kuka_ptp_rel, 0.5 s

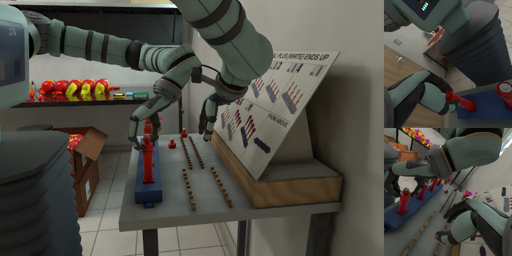R joints 111 43 -121 76 -25 59 92, 520 -71 932, -24 1 -97, 4 100 0, 30, tips 13 18 105, 18 60 105, 4 61 105. L joints 82 27 -71 86 142 -95 -50, 389 -41 902, 0 0 -100, 85 52 0, 21, tips 17 -22 104, 17 -56 106, 3 -56 105. Torso joints 230. Base. Camera 405 -629 1107, 14 95 -28, 99 -15 0

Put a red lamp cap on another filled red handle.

R: GRIP(30.3)
L: GRIP(37.4)
L: SET_thumb({thumb_x -3.8, thumb_y 6.4, thumb_z 0.1})
L: SET_index({index_x 1.0, index_y -8.9, index_z 0.0})
L: SET_middle({middle_x 0.0, middle_y -8.9, middle_z 0.0})
